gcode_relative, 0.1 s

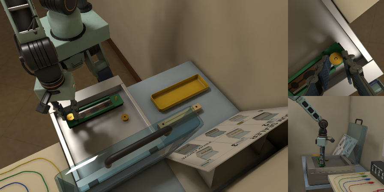R 385 -193 170, -1 0 -100, -53 -85 0, 27. Base. Camera 820 -252 805, -43 39 -81, 63 77 4

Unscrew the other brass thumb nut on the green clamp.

G91 G1 X0.0 Y0.0 Z0.0 A0.1 B0.1 C-12.0 S36.8
